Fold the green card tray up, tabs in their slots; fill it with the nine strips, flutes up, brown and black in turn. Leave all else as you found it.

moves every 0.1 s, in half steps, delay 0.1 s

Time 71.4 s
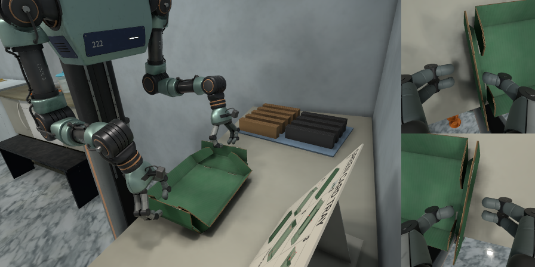C525 R461610384534594502469513406041t500470629i512528631m488528631e378560433 L512611462512594468427487433042t500530629i512472631m488472631e442559529

hold
R497520493t500501500i500499500m500499500 L500518498t500499500i500501500m500501500
R497540485t500503499i500497499m500497499 L501540496t500497499i500503499m500503499
R494550487500498500500i500498499m500498499 L498552500t500498499i500502499m500502499
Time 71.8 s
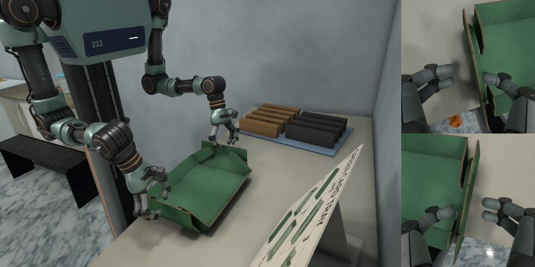C525 R460613383534594502469513406040t500471629i512528631m488528631e378561431 L511613462512594468426487434041t500530629i512472631m488472631e442559529

R491546492t500506498i500495498m500495498 L497550506t500494498i500505498m500504498
R488536490t500500501i500499500m500499500 L504538513t500499500i500501500m500501500
R489522484t500504499i500496499m500496499 L513522519t500496499i500504499m500504499
R490518478t500499501i500500501m500500501 L519516520t500493498i500507498m500507498
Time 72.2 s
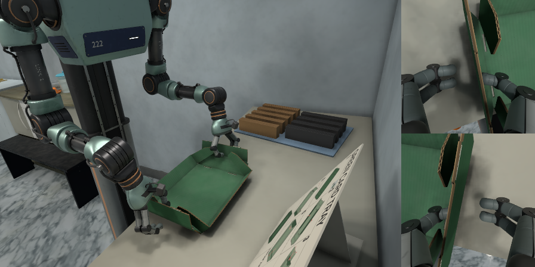C525 R459622380534594502470513406033t500474629i512525630m488525630e376560428 L512622463512594468426487433034t500526628i512475630m488475629e443559531

R493518474t500503499i500497500m500497500 L519520518t500494499i500505499m500505499
R494522477t500499501i500502501m500502501 L518522514t500503502i500497502m500497502
R495524481496496499500t500499501 L514524511501502496500
R496524487488490498500m500502501 L511522508502510488500t500506503
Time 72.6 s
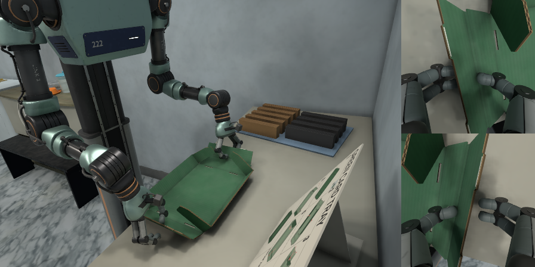C525 R457626376534594502470513406032t500474629i512524630m488524630e376560423 L516627466512594468426487434029t500523628i512478630m488478629e448559534

R498520491480484496500t500499501 L505518505504516480500
R498514498474480495500 L502512502506520477500t500503501i500499500
R500506502472478495500t500501500 L498506500507522473500t500501501i500501500m500501500
R501502504472476497500t500504499i500498500m500499500 L496502497507524473500t500499500
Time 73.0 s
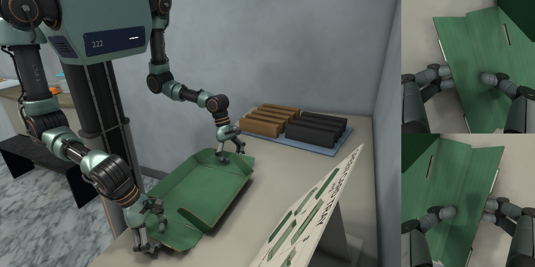C525 R458630374537593493481500402035t500473630i512525631m488525630e375560427 L518630467521593469418500442036t500528630i512475631m488475630e443559533

R503500507472476497500t500506498i500496499m500497499 L495500495509524473500i500504499m500504500
R502500509472476499500 L491500492511524474500t500495498m500502499
R502502511474478499500t500505499i500495498m500497499 L489502492511522476500
R502504513482484501500i500495498 L487504491507516483500t500495499i500504498m500501499
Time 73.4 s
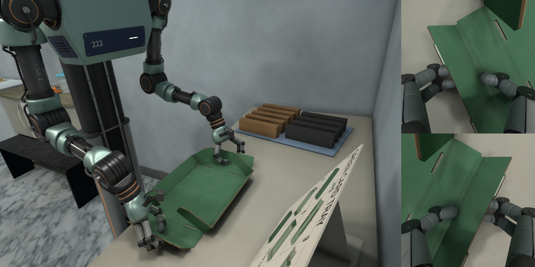C525 R459629375541589482498481402031t500476628i512525631m488522630e374560434 L517629465533589470412519457032t500526628i512475631m488478630e436558530

R501506515t500504499m500498499 L487504493i500505498m500501500
R501508516t500504499i500494498m500497499 L485508491t500497500i500506498m500502500
R503508519t500503500i500493498m500497499 L485508491
R505508519t500502501i500492498m500497500 L486508489t500499500i500508497m500503499
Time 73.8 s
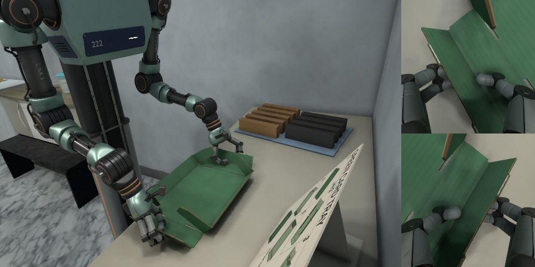C525 R459629377542588479503476403022t500483626i512525630m488520629e374560437 L515629464536588470411524462025t500519626i512474631m488479630e433557528

R505506519t500501501i500491498m500496500 L486508489t500499501i500509497m500504499
Rt500501500i500489497m500496499 L487506491
Rt500502500i500488497m500496499 Lt500499501i500511497m500504499
R500506508t500503500i500487496m500497499 L493506497t500499501i500512497
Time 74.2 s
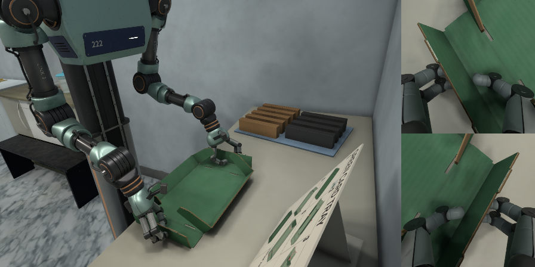C525 R460629378542588479503475403017t500486626i512525631m488516628e375560439 L514630463537588470411524462020t500515626i512474631m488483629e432557527

Ri500486496m500497499 Lt500499500i500513496m500503499
Rt500504499m500497499 Lt500498500i500514496m500503499
Ri500485495m500497499 Lt500497499m500503499
Rt500504499i500485495m500497500 Lt500497499i500514495m500503499
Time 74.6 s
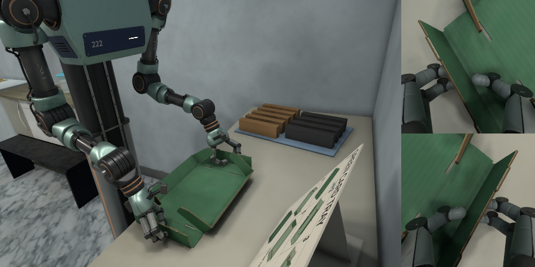C525 R460629378542588478502475403011t500489625i512524631m488512627e375560439 L514630462537588470411524462016t500514626i512476631m488486628e432557527

Rt500504499i500484495m500496500 Lt500496499i500515495m500503499
Ri500484494m500496499 Li500515495m500503500
Rt500505498i500482494m500496499 Lt500497499i500516494m500503499
Rt500506497i500481493m500497499 Lt500496499i500516494m500504499
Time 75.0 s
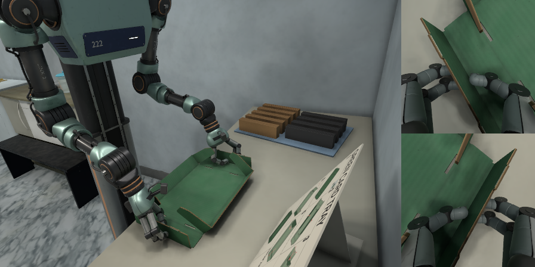C525 R460629378542588478502475403007t500491625i512523631m488508627e375560439 L514630463537588470411525462010t500510625i512478631m488489627e432557527

Rm500497499 Li500517494m500504499
Rt500507496i500480492m500496499 Lt500495498i500518493
Lt500494498i500519493m500503500
Ri500481492m500497499 Lt500493497i500520492m500503499
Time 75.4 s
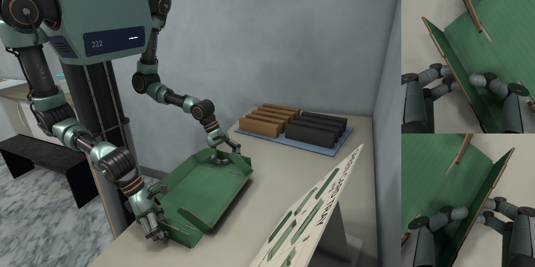C525 R460629378542588478502475403006t500492626i512522632m488507627e375560439 L514630462537588470411525462007t500509625i512478632m488493626e432557526

Rt500506497 Lm500504499
Rt500505497i500482493m500498499 Lt500493496i500520491
Ri500483493m500499499 Lt500494496m500503499
Rt500504497 Lt500494497i500518492m500502499
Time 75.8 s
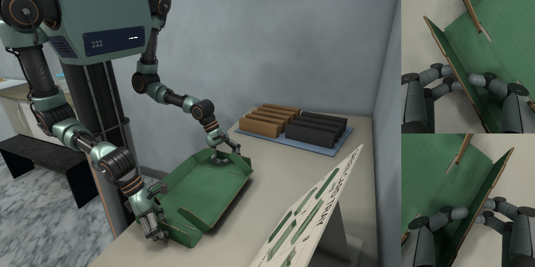C525 R460629378542588478502475403006t500492626i512522632m488507627e375560439 L514630462538588470411525462006t500509626i512479632m488494627e431557526

R500506510t500504498i500484493m500499500 L495506495t500495498i500517493m500501500
R504506513t500503498 L491506492497502504500t500496498
R505508517m500499500 L490506490493502507500
R508508520m500499500 L490506488493500507500t500497498m500501500
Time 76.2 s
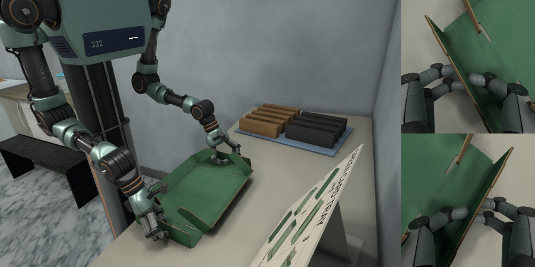C525 R460629379542588478502474403006t500492626i512522632m488508627e375560440 L514630462537588469411524461006t500508626i512479633m488492627e432557527

R508508520i500484494 L488508486495500507500i500516493
R508508520 L488508486t500498498i500516494
Rt500504497m500496499 L490508488497502506500t500497497
Ri500483493m500495499 Lt500496497i500517493m500505500
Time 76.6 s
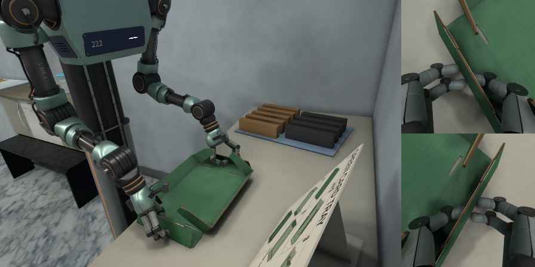C525 R461630380542588477502474403008t500492627i512522633m488511628e376559441 L513630461535587467410521461008t500509627i512479633m488490627e432557527

R506506513t500502498i500490496m500497499 L494504491497500504500t500497498i500510497m500503500
R504502511t500500499i500499500m500499500 L495500495497500506500t500499500i500501500m500501501
R506494503509502498500t500498500i500501500m500501500 L504492499492498511500t500501499i500498500m500499500
R510478488522508494500t500497500i500502500m500502500 L522480500484492517500t500503499i500497499m500498500
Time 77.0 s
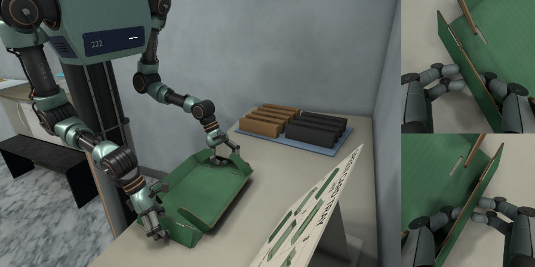C525 R461629380542588478502475403009t500492627i512524633m488513628e375560440 L513630461533588465410518460010t500510628i512478633m488489627e434557529

R512462480532512492500t500498500i500500499m500500499 L529464499479488525500t500501499i500500499m500500499
R510452488536514491500t500497500i500500499m500502500 L519454495478486528500t500502500i500500499m500499500
R506448501537514489500t500486502i500508499m500510502 L503448494478486528500t500512502i500493500m500490502
R503446507537514489500t500486502i500506499m500511502 L495446495479486526500t500514503i500494499m500488503
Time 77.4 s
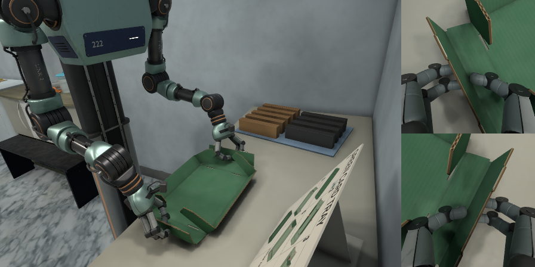C525 R463622378546589494493497400014t500488626i512525632m488514628e373560430 L517623460522587455413497451014t500512627i512476632m488487627e443558536

R499442506537516489500t500488502i500503499m500509502 L494442499477486526500t500512503i500497499
R496444501537516489500i500498499 L497442504477486526500t500506501i500502499m500494502
R491454492535514488500t500497501i500496499m500503501 L504454511477488526500i500503499
R486472477535514488500 L512472523478488528500
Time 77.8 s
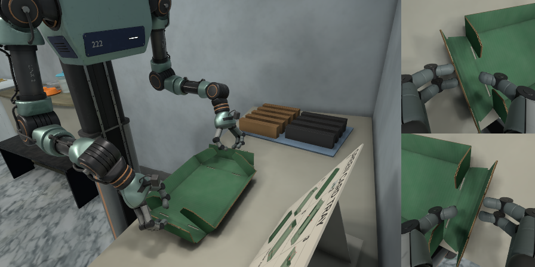C525 R463611379554584511482524404035t500474629i512529631m488524630e367559419 L516611460511582443421473445035t500526630i512472631m488476630e451557547

R480494468534514490500 L519494530478486528500
R476510465536514491500i500498500 L522510535479486526500i500501500
R479514472530512490500i500499500 L518516532482488521500
R488508486516508493500 L509508518490494510500
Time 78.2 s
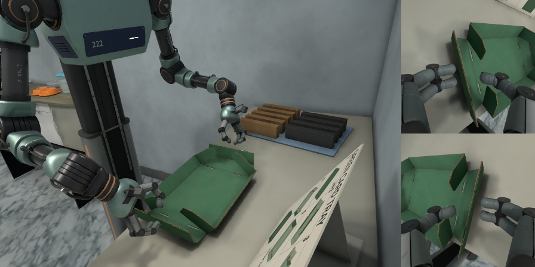C525 R459610373561575526476548416035t500473629i512526631m488525630e362555406 L520610466502574432434450444035t500526630i512474631m488475630e462552559

hold
hold
hold
hold
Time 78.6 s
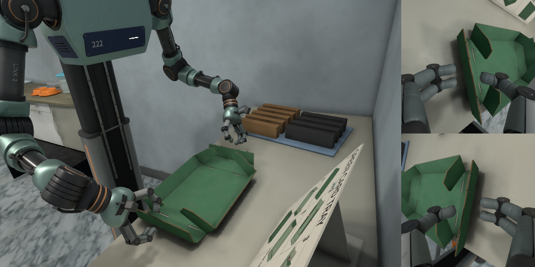C525 R459611372563573527475552418035t500473629i512526631m488525630e361554406 L520611467501572430436447444035t500526630i512474631m488475630e462551559

R501512496513504496500 L504510503492494511500
R500524490524510492500 L509522508484488519500
R501530484530514491500 L512530510481484525500
R501530486530514491500 L513532509481484523500
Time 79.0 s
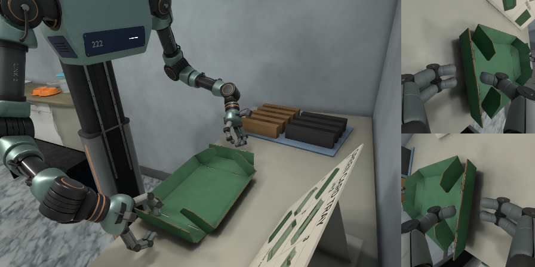C525 R459615370568566533473564428035t500473629i512526631m488525630e364554403 L522615468498565424447435446035t500526630i512474631m488475630e464551559

R501540492522510494500 L507540505487490516500
R502546502513506496500 L498544498492494509500
R509526516511502496500 L488526488493498507500
R515498527511502494500 L482498476490500508500
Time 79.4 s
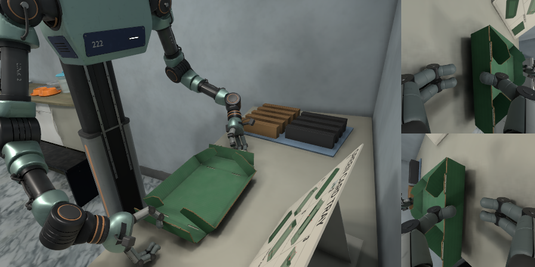C525 R460622370572558538472574439035t500473629i512526631m488525630e370555402 L522622467497558419456426449035t500526630i512474631m488475630e465553554

R516486534513500494500 L477486471488500510500
R518484536515500495500 L477484469488500510500
R520484534514500492500 L477486469488500510500
R520486534512500492500 L478486467490500508500
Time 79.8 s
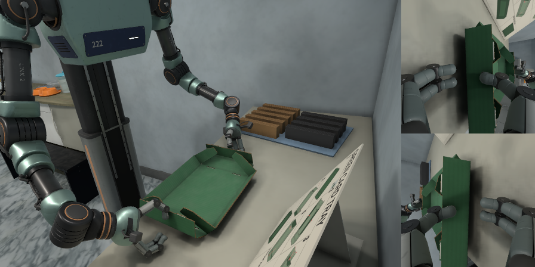C525 R464619377574551543475581446035t500473629i512526631m488525630e371556405 L518619461493551414462419455035t500526630i512474631m488475630e463555551

R520490534509500496500 L478490467493500507500t500501500
R522494537 L478494467495500503500
R522500537498502500500 L476500465500498498500
R522504537492502500500t500500501 L478504467505498493500
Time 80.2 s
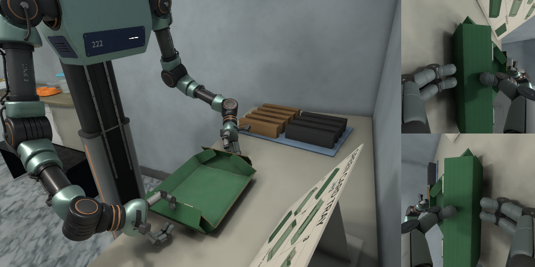C525 R469618384576548544477583449035t500474629i512526631m488525630e373558409 L514618453492548413464417458035t500527629i512474631m488475630e459557546

R512506523491502502500 L485504481505498493500
Rt500500501 L493502493
hold
hold
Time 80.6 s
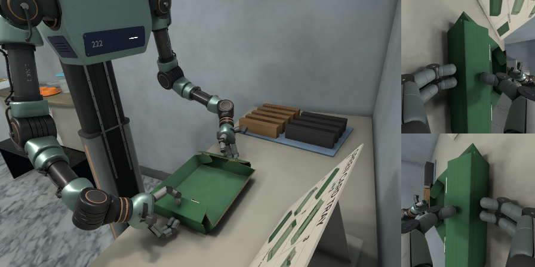C525 R471618387576550542476581447036t500473630i512526631m488525630e373558412 L512619451494550414462419456036t500528629i512474631m488475630e457557544

Lt500499501
R501500504 L496500497
R506500511 L493500493
R511500518 L492500488
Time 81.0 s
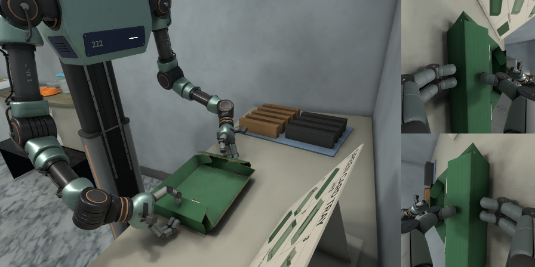C525 R471618388576550542476581447035t500473629i512526631m488525630e373559413 L511619450494550414462419456035t500527630i512474631m488475630e456558544

R511500518t500501501 L490500486t500499500
R509500516498500500500t500501500 L490500486503500496500m500500501
R506502511492502500500 L492502490505498493500t500498500
R504504509487504502500m500500502 L495504493506494489500m500499502
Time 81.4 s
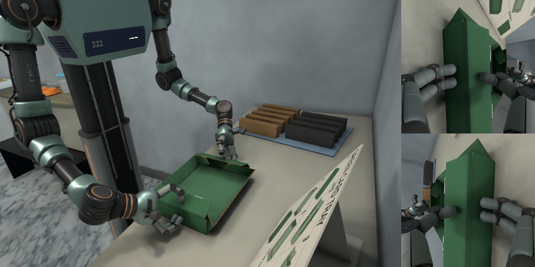C525 R473619390575552540475579444035t500473630i512526631m488525629e374559416 L510619448495552415460421454035t500527630i512474631m488475629e454558542

R504506509485506501500m500500502 L495506495507494487500
R503506507484508501500i500499500m500500502 L497506495507494485500i500501500m500499502
R503506505482508499500t500501499 L499506496507494483500t500498499
R505506505480506498500t500502499 L500508498508494481500m500501500
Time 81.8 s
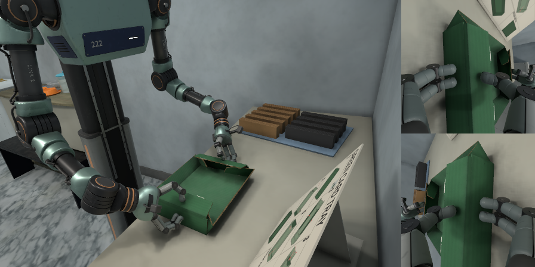C525 R473619390577556530472572437035t500473630i512525631m488524629e371560421 L510619447505556418454428448036t500528630i512475631m488474630e449558541

R505508505480504500500t500504499i500497499m500499501 L500510498510496481500t500495498i500503499m500503499
R503508505484502501500t500504499m500498500 L500510498509498485500
R504508503490500500500 Lt500495499i500502499
hold
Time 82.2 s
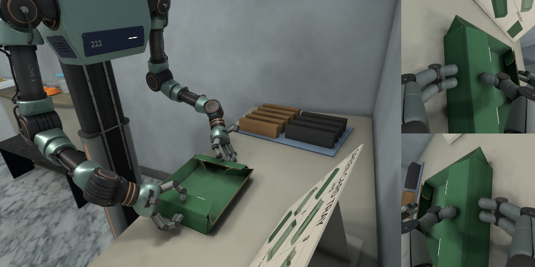C525 R474619390578559522471565430033t500474628i512523630m488524630e371560425 L510619446512559420448435444034t500528629i512477630m488476630e445558539

hold
R498510498500500502500 L503510507
R497510495 L506510509
R496510491t500504500 L508510512502500498500t500494499
